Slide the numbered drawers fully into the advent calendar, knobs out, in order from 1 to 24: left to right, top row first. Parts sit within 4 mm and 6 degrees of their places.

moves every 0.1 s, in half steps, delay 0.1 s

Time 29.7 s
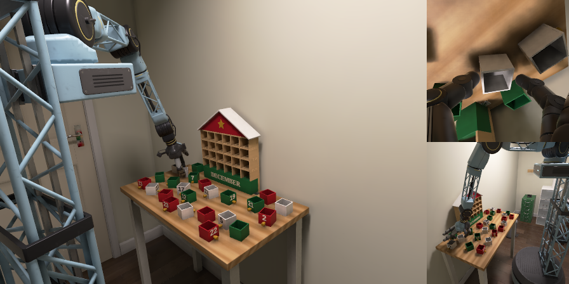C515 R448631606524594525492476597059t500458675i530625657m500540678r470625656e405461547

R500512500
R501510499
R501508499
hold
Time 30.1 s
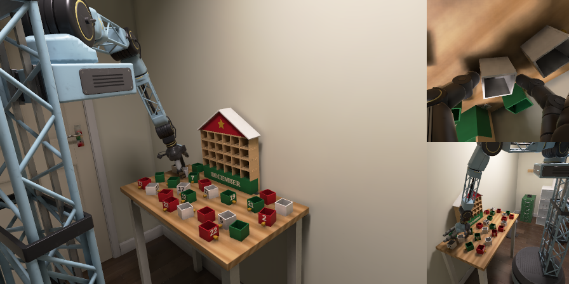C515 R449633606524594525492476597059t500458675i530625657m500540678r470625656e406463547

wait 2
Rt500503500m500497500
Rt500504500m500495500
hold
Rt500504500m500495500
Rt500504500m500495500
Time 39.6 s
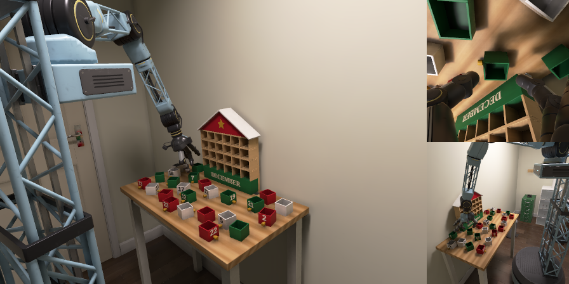C515 R460619585527596501516494598061t500457676i530620661m500541678r470625657e410448546

R504510498
R501512499
R501512499
R501512499
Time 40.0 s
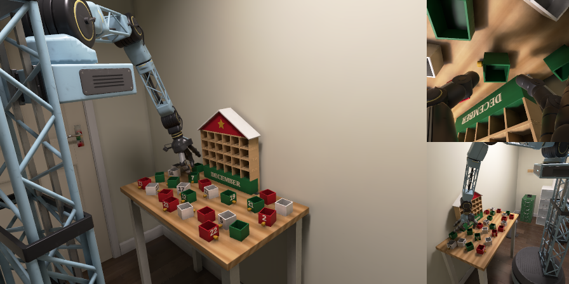C515 R461622585527596501516494598061t500457676i530620661m500541678r470625657e411450546

R501512499
R500512500
R500512500
R500512500
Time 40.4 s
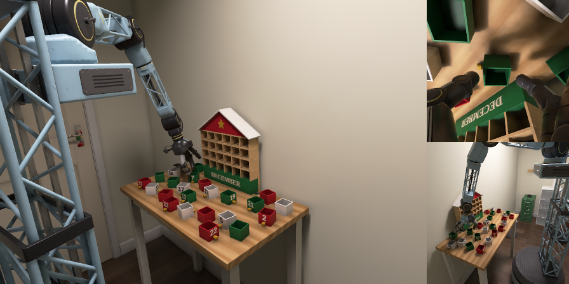C515 R461624585527596501516494598061t500457676i530620661m500541678r470625657e411453546

R500512500
R500512500
R500512500
R501510499
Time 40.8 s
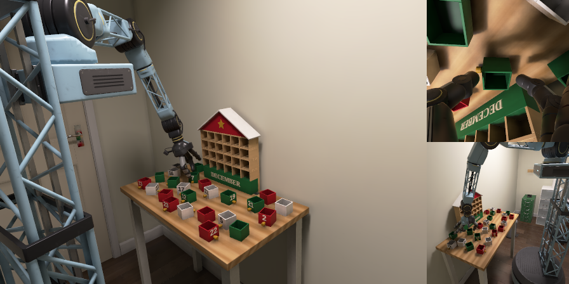C515 R461627585527596501516495598061t500457676i530620661m500541678r470625657e411455547

R500510500
R500512500
R500512500
R501512499
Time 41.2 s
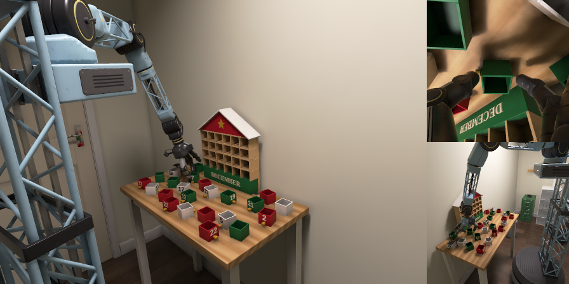C515 R461629585527596501516494598061t500457676i530620661m500541678r470625657e411458547

R501512499
R500510500
hold
hold
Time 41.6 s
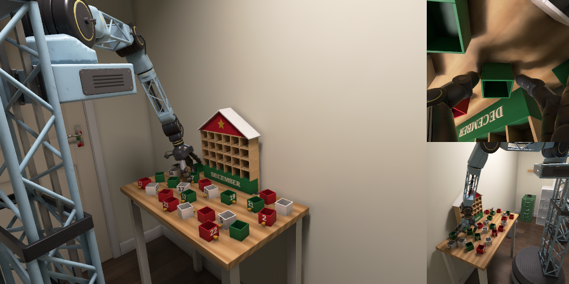C515 R461631585527596501516494598061t500457676i530620661m500541678r470625657e411459547

hold
Rt500503500m500497500
Rt500505500m500495500
Rt500505500
Rt500505500m500495500
Rt500505500m500495500
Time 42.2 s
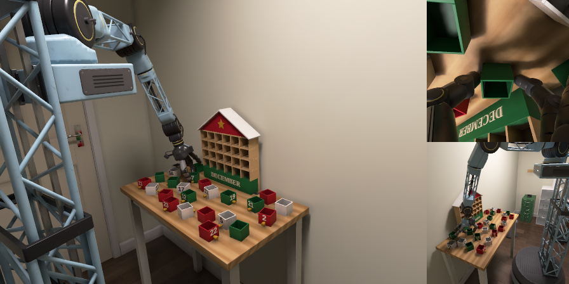C515 R461631585527596501516494598052t500461676i530620661m500536678r470625657e411459547

Rt500503499i500504496m500496499r500498501
Rt500503499i500501499m500495499r500494505
Rt500504499i500499500m500495499r500493506
Ri500499500
Rr500494505
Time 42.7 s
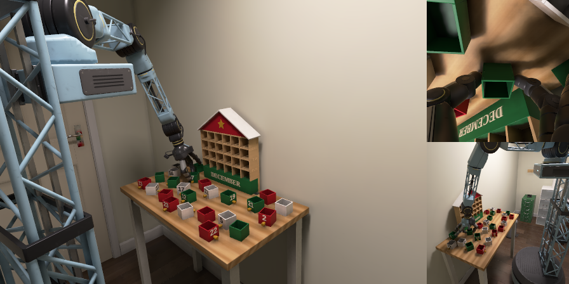C515 R461631585527596501516494598049t500463676i530616664m500535678r470619661e411459547

Ri500502498r500493505
hold
hold
R500468500t500505499i500505496m500493499r500497502
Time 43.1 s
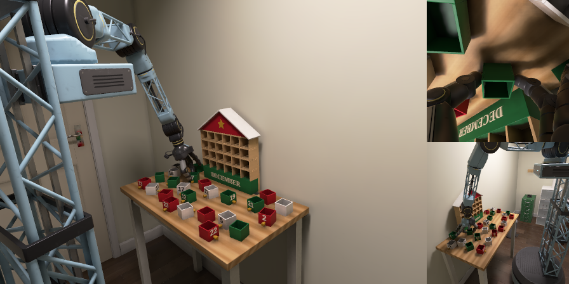C515 R461631585527596501516494598049t500463676i530611668m500535678r470612666e411459547

R501436499t500506499i500503498m500491498r500494504
R501410499500498500500i500501500r500492505
R501410490499490501500t500506499i500499501m500491498r500492505
R500436473500468500500i500497502r500492505
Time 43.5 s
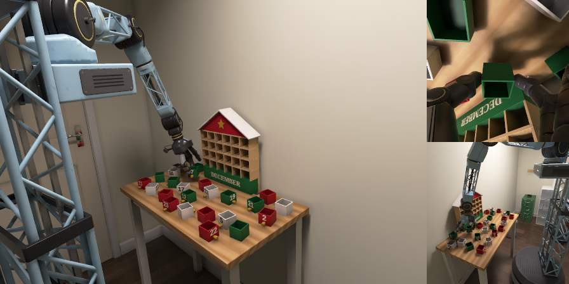C515 R461618585527596502515494599048t500463676i530612668m500534678r470606670e411444545

R502476453499446499500i500496503r500492504
R500524453499450499500
R500554473500468500500
R500570489500486500500r500497501
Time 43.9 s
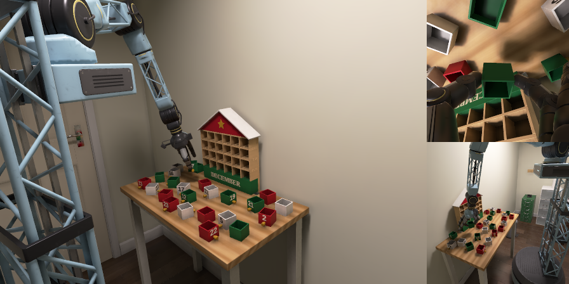C515 R461615577525596510484494599048t500463676i530608670m500534678r470597675e414442545

R500566497
R499560499
R501552499
R501532499
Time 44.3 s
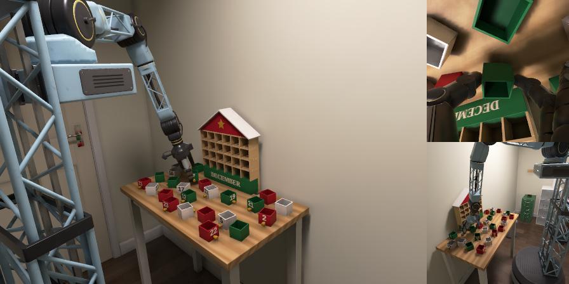C515 R461629576525596510480495598048t500463676i530608671m500534678r470595676e414454546

hold
R499500499
hold
Rt500505499m500493499
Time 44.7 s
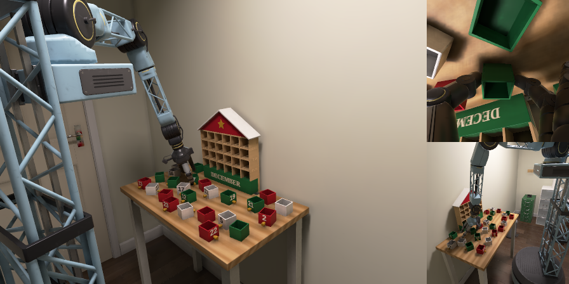C515 R461632576525596511481494598048t500463676i530608671m500534678r470595676e414455546

Rt500502500m500498500
Rt500499500m500501500
hold
Rt500499500m500501500
Rt500499500
Rt500496500m500503500
Rt500493500i500506496m500505500r500510495
Rt500495500i500507495r500519489
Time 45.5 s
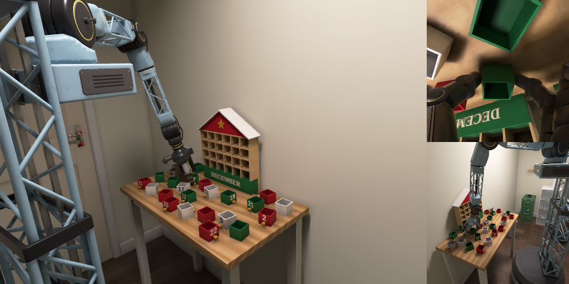C515 R461632576525596511481494598054t500461676i530608671m500537678r470595676e414455546

Rr500520488
Ri500511491r500519488
Rr500513491
Ri500509493r500508494
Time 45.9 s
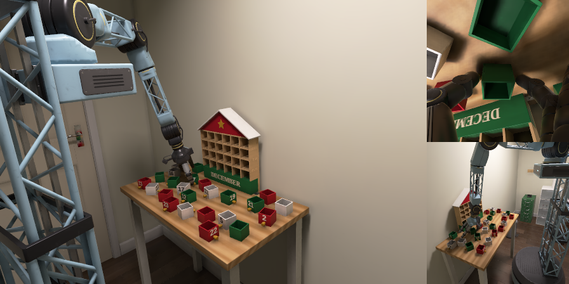C515 R461632576525596511481494598061t500457676i530615665m500541678r470618662e414455546

Ri500509492r500504496
Ri500505496
R500496500t500501500i500504497
R500472500
